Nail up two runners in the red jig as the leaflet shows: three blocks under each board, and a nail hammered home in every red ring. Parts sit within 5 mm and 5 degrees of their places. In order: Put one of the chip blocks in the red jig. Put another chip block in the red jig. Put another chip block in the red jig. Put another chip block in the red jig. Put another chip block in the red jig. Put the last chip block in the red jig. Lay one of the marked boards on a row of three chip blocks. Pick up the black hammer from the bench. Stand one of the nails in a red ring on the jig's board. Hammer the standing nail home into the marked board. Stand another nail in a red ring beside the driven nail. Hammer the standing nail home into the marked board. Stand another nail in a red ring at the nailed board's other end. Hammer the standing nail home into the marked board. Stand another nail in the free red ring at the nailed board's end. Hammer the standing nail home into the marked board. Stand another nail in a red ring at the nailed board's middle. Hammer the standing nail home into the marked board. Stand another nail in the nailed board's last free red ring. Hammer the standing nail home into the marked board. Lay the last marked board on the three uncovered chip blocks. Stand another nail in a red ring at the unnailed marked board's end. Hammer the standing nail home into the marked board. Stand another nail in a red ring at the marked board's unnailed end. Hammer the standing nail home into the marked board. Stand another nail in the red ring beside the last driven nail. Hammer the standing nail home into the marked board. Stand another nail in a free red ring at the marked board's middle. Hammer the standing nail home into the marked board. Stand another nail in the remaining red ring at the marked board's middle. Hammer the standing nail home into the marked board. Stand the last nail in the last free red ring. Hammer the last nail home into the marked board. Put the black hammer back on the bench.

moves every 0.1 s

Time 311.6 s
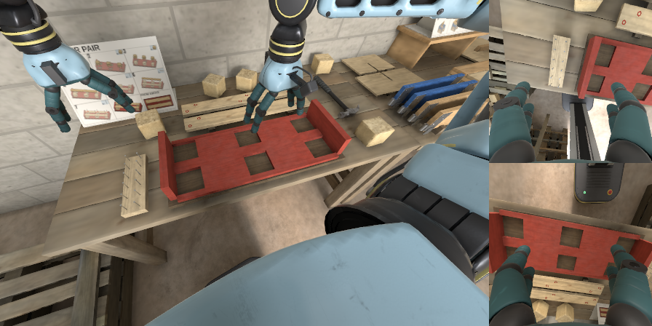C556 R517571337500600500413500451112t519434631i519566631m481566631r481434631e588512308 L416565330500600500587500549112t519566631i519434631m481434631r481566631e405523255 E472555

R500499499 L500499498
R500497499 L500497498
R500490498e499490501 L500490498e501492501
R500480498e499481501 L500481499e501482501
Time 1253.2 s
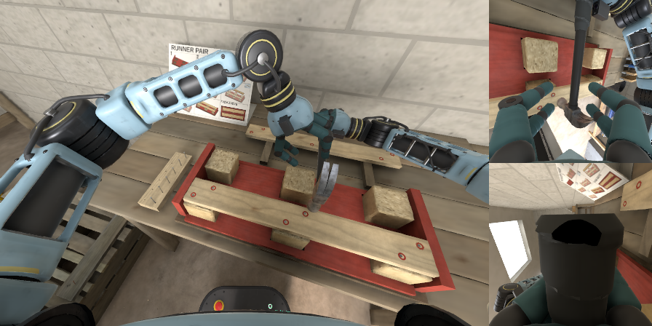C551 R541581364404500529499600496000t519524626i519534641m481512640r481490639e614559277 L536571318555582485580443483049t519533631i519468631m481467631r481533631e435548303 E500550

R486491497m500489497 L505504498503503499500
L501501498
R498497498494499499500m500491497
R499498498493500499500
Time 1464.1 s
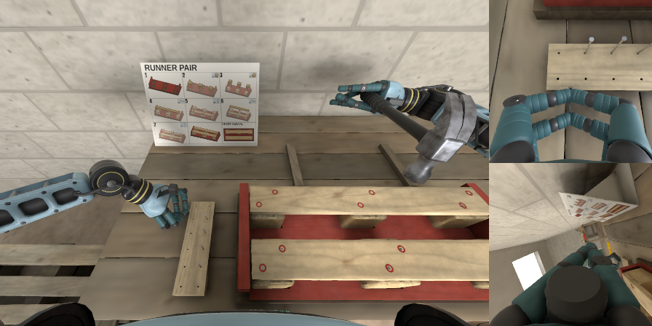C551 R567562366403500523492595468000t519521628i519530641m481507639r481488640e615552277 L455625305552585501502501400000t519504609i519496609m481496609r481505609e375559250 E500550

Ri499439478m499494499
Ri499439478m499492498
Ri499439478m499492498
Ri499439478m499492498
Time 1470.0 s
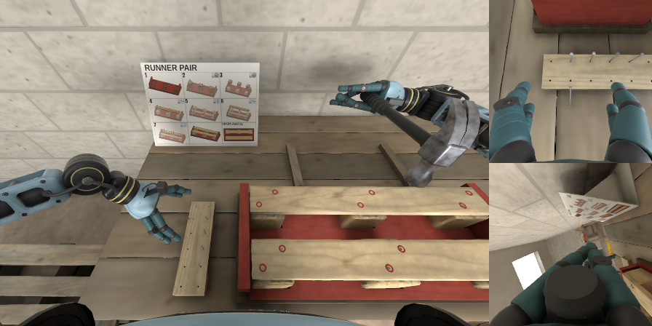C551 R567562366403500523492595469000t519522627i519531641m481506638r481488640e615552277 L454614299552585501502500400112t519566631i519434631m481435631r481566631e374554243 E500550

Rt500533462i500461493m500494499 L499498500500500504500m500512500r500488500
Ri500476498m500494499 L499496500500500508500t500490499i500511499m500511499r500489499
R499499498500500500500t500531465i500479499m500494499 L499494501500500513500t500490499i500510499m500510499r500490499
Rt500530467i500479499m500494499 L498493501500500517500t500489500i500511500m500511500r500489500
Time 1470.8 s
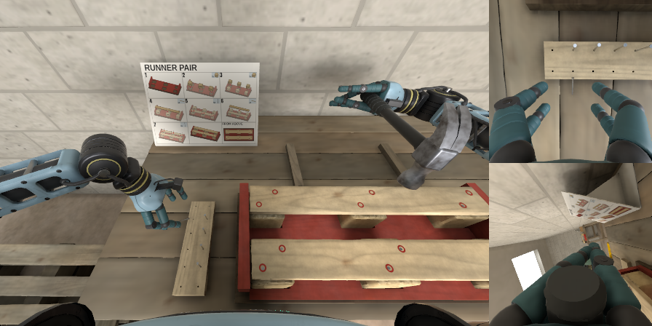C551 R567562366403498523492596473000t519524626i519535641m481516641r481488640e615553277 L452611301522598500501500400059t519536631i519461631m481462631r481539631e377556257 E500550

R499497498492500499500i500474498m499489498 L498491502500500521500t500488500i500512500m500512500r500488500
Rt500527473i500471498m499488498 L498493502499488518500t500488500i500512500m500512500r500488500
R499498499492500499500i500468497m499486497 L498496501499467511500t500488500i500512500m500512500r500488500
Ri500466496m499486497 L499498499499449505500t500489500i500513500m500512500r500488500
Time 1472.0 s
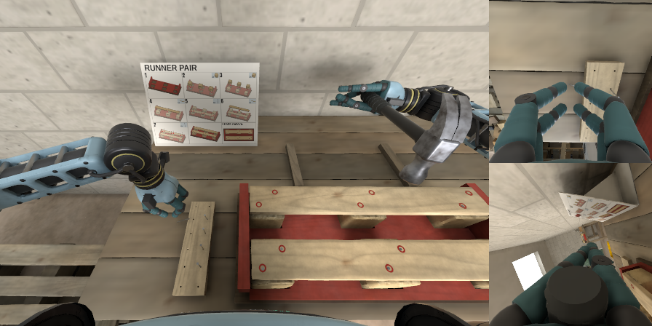C551 R567562366403500523492594468000t519522628i519532641m481508639r481488640e616552276 L451608302500600500599500512011t519514631i519487631m481486631r481513631e382558268 E500550

Ri500446485m499491498 L500499499500435500500
Ri500445483m499490497 L500499499500435500500r500501500
Rt500531469i500443482m499489497 L499500499500436500500e500498501
Ri500441480m499490497 L499500498500436500500
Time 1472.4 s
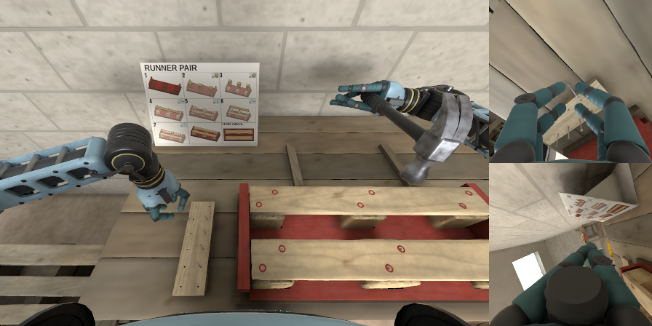C551 R567562366403500523492594468000t519521628i519530641m481509639r481488640e616552276 L451608302500600500561500579012t519514631i519485631m481486631r481514631e382558268 E500550

Ri500440479m499491498 L499500498500436500500
Rt500532468i500440478m499491498 L499499498500447500500
Rt500532467m499491498 L499500499500468500500
Rm499490498
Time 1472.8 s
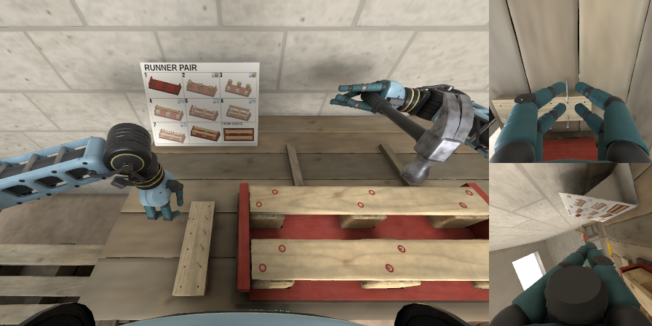C551 R567562366403500523492595468000t519521628i519529641m481510639r481488640e616552276 L451608302500600500501500600012t519514631i519485631m481486631r481514631e382558268 E500550

Rt500533466i500440478m499490498
Ri500441479m499489497
Ri500440478m499487497
Ri500441479m499487497 Le500495501
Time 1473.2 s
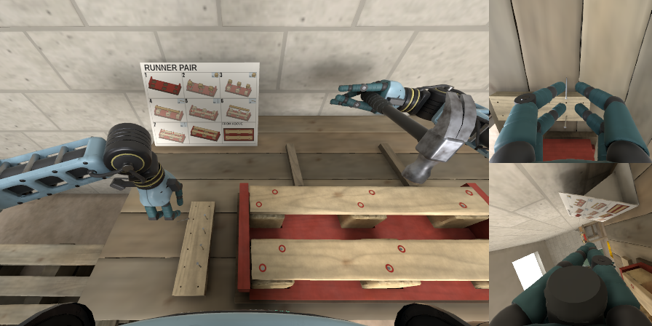C551 R567562366403500523492594468000t519521628i519529641m481511640r481488640e616552276 L451608302500600500499500600012t519514631i519485631m481486631r481514631e382558268 E500550

Ri500440478m499489497 Le501490502
Ri500441479m499489497 Le499485501
Ri500440478m499489497 Le500481502
Ri500441479m499489497
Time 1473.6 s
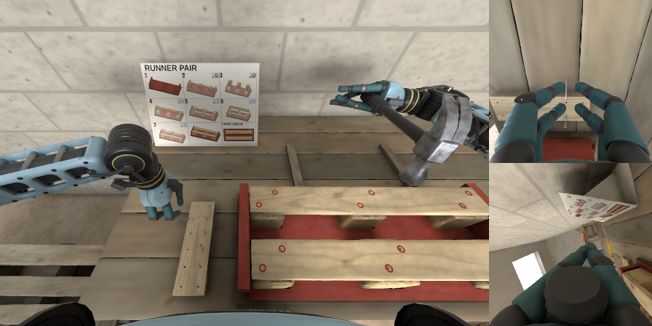C551 R567562366403500523492595468000t519521628i519530641m481510639r481488640e616552276 L451609302500600500499500600012t519514631i519485631m481486631r481514631e382554268 E500550

Ri500440478m499489497
Ri500441479m499491498
Ri500440478m499491498
Ri500441479m498491498
Ri500440478m498490498
Ri500441479m498490498
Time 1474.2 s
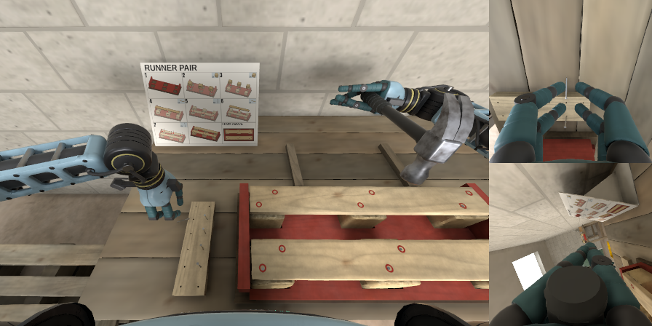C551 R567562366403500523492595468000t519521628i519529641m481510640r481488640e616552276 L451608302500600500499500600012t519514631i519485631m481486631r481514631e382552269 E500550

Ri500440478m498489498 L499500499500500501500
Ri500441479m498488497 L500501498500500503500
Ri500440478m498486497 L500503498500500507500
Ri500441479m498486497 L501506497501499513500
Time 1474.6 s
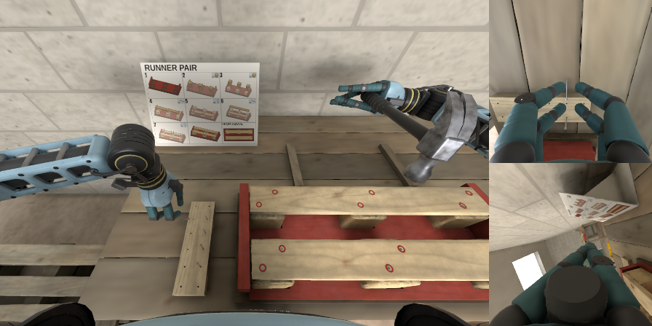C551 R567562366403500523492595468000t519521628i519529641m481514640r481488640e616552276 L451609302496600500499500600012t519514631i519485631m481486631r481514631e383552270 E500550

Ri500440478m498485496 L502508496501499517500e523499531
Ri500441479m498485496 L503509495501500520500e528498535
Ri500440478m498487496 L503509495500500520500e532496535
Ri500441479m498489497 L502509495500500521500e534495534
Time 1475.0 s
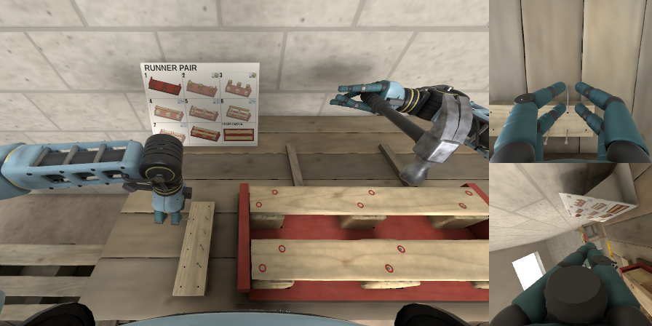C551 R567562366403500523492595468000t519521628i519529641m481508639r481488640e616552276 L452612300475597500498500600012t519514631i519485631m481486631r481514631e392552282 E500550

Ri500440478m498491498 L502510495500500519500e536492531
Ri500441479m498492498 L502511496500500518500e536490527
Ri500440478m498491498 L501513496500500514500e530489521
Ri500441479m498490497 L500515497e524489514
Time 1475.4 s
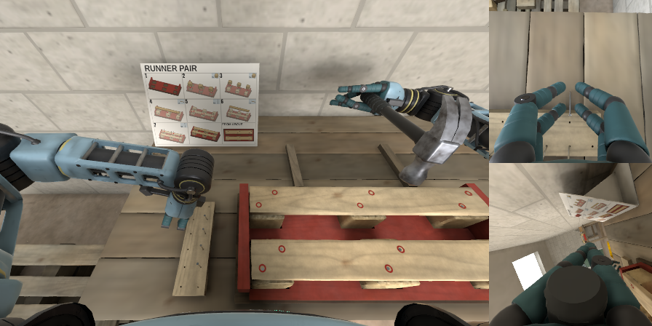C551 R567562366403500523492594468000t519521628i519529641m481509639r481488640e615552276 L452616299454589499498500600012t519514631i519485631m481486631r481514631e404549292 E500550

Ri500440478m498490497 L499514498500500504500e513490508
Ri500441479m498490497
Ri500440478m498489497
Ri500441479m498490498
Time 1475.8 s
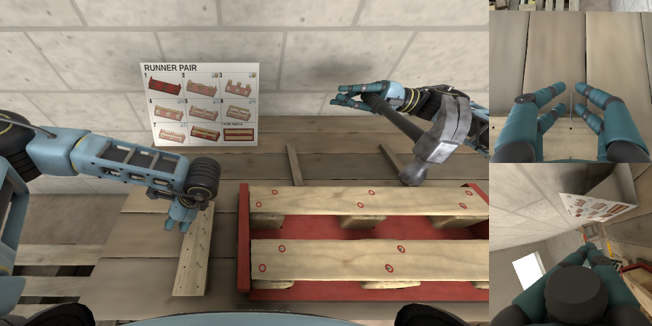C551 R567562366403500523492595468000t519521628i519529641m481507638r481488640e615552276 L452620299450587499498500600012t519514631i519485631m481486631r481514631e407546294 E500550

Ri500440478m498490498
Ri500441479m498491498
Ri500440478m498492498
Ri500441479m498492498
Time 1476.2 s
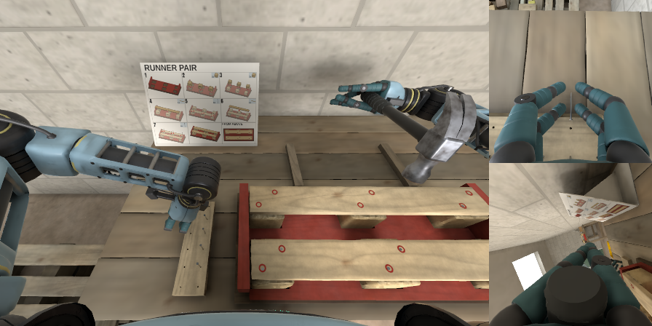C551 R567562366403500523492594468000t519521628i519529641m481510640r481488640e615552276 L452619299451587499498500600012t519514631i519485631m481486631r481514631e407546294 E500550

Ri500440478m498492498
Ri500441479m498491498
Ri500440478m498491498
Ri500441479m498491498 L499500499
Ri500440478m498490498 L499501499
Ri500441479m498490498
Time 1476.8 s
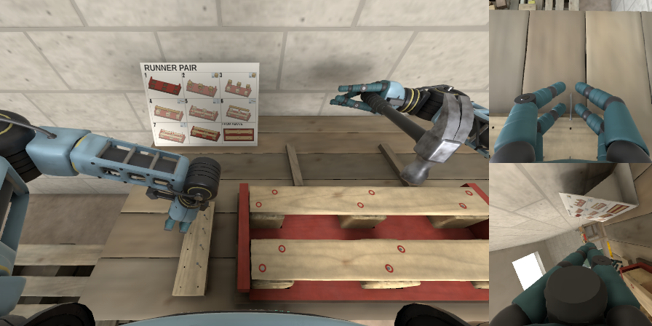C551 R567562366403500523492595468000t519521628i519529641m481513640r481488640e615552276 L452620299451587499498500600012t519514631i519485631m481486631r481514631e407546294 E500550

Ri500440478m498489497 L498503499
Ri500441479m498490498 L498504499
Ri500440478m498489498 L498505499
Ri500441479m498488497 L498504499
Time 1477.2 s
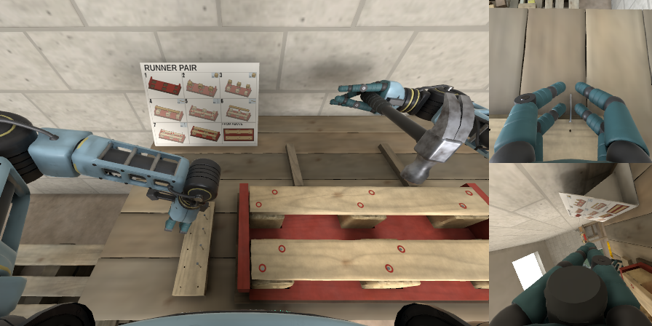C551 R567562366403500523492595468000t519521628i519529641m481513640r481488640e615552276 L452621299451587499498500600012t519514631i519485631m481486631r481514631e407547294 E500550

Ri500440478m498486497
Ri500441479m498486497
Ri500440478m498488497 L499500499
Ri500441479m498489498
Ri500440478m498488497
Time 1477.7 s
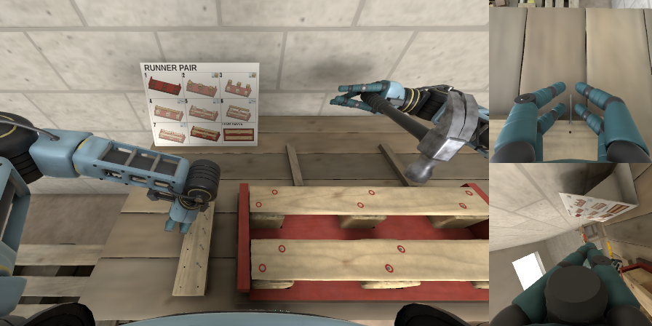C551 R567562366403500523492595468000t519521628i519529641m481514640r481488640e615552276 L452622299451587499498500600012t519514631i519485631m481486631r481514631e407547294 E500550

Ri500441479m498488497
Ri500440478m498488497
Ri500441479m498486496
Ri500440478m498487497
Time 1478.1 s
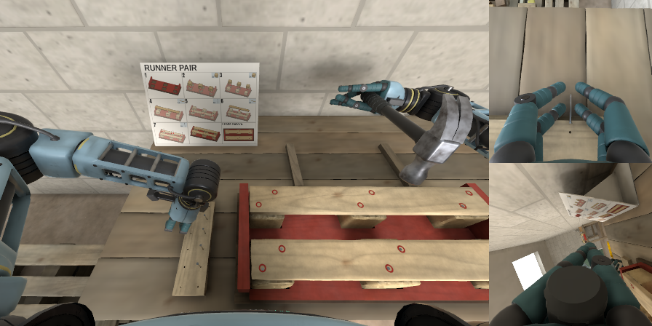C551 R567562366403500523492595468000t519521628i519529641m481509639r481488640e615552276 L452622299451587499498500600012t519514631i519485631m481486631r481514631e407547294 E500550

Ri500441479m498488497 L499500498
Ri500440478m498489497
Ri500441479m498489497
Ri500440478m498490497
Ri500441479m498491498
Ri500440478m498491498
Ri500441479m498491498
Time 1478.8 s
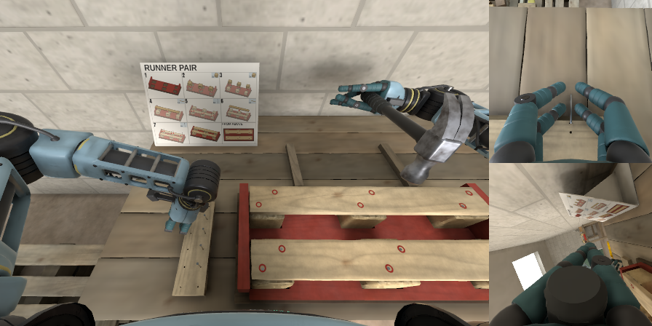C551 R567562366403500523492595468000t519521628i519529641m481509639r481488640e615552276 L452622299451587499498500600012t519514631i519485631m481486631r481514631e407547294 E500550

Ri500440478m498490497
Ri500441479m498489497
Ri500440478m498490497
Ri500441479m498490498
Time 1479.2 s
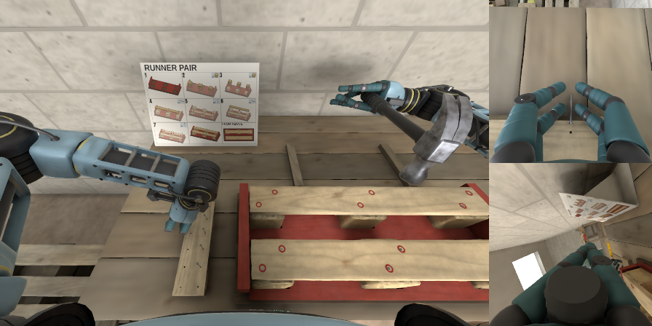C551 R567562366403500523492595468000t519521628i519529641m481508639r481488640e615552276 L452622299451587499498500600012t519514631i519485631m481486631r481514631e407547294 E500550

Ri500440478m498490497
Ri500441479m498491498
Ri500440478m498490498 L499500500
Ri500441479m498492498
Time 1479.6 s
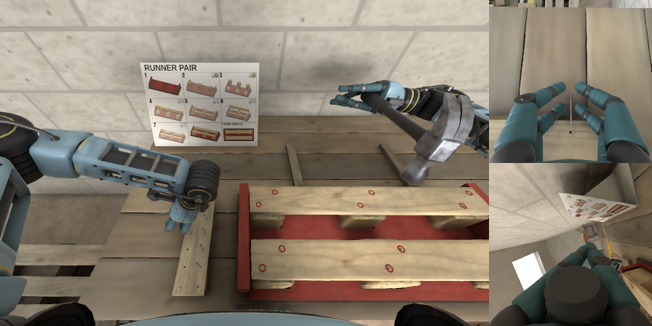C551 R567562366403500523492595468000t519521628i519529641m481511640r481488640e615552276 L452622299451587499498500600012t519514631i519485631m481486631r481514631e407547294 E500550

Ri500440478m498491498
Ri500441479m498488497
Ri500440478m498487497 Lt500495500i500505500m500505500r500495500
Ri500441479m498487497
Ri500440478m498489497 Lt500495500i500506500m500505500r500495500
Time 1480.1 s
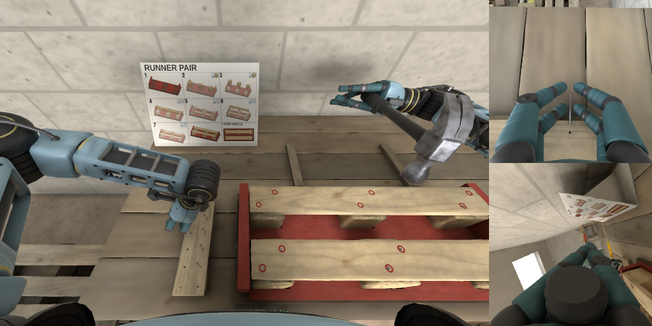C551 R567562366403500523492595468000t519521628i519529641m481511640r481488640e615552276 L452622299451587499498500600006t519511631i519488631m481489631r481511631e407547294 E500550

Ri500441479m498489497 Lt500495500i500506500m500505500r500495500
Ri500440478m498490497 Lt500495500i500506500m500505500r500495500
Ri500441479m498490498 Lt500496500m500505500r500495500
Ri500440478m498490497 Lt500499499i500502499m500502499r500498499
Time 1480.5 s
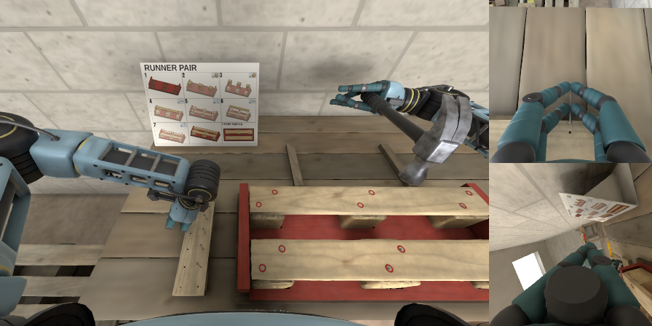C551 R567562366403500523492595468000t519521628i519529641m481509639r481488640e615552276 L452622299451587499498500600000t519506632i519493632m481492632r481508632e407547294 E500550

Ri500441479m498490498 Li500502498m500502498
Ri500440478m498490497 Lr500498498
Ri500441479m498491498
Ri500440478m498491498
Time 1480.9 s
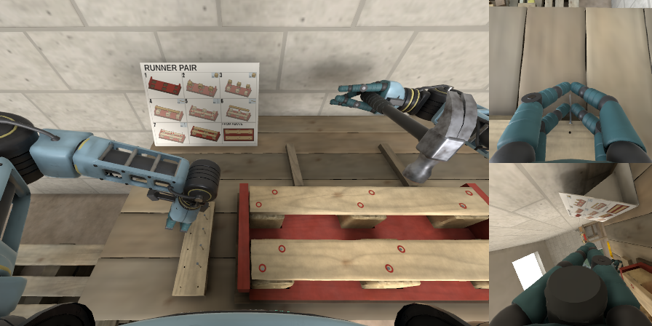C551 R567562366403500523492594468000t519521628i519529641m481513640r481488640e615552276 L452622299451587499498500600000t519507631i519493631m481492631r481508631e407547294 E500550

Ri500441479m498491498
Ri500440478m498490498
Ri500441479m498489497 L498499499
Ri500440478m498488497 L498497499
Ri500441479m498488497 L498495499
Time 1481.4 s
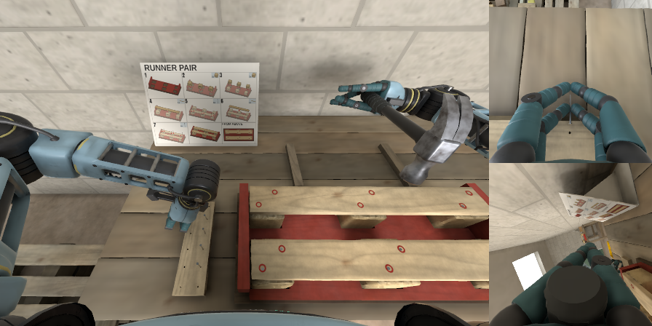C551 R567562366403500523492594468000t519521628i519529641m481512640r481488640e615552276 L451622299451587499498500600000t519507631i519493631m481492631r481508631e407547294 E500550

Ri500440478m498487496 L498494499
Ri500441479m498487496 L497493499
Ri500440478m498487496 L497493499
Ri500441479m498489497
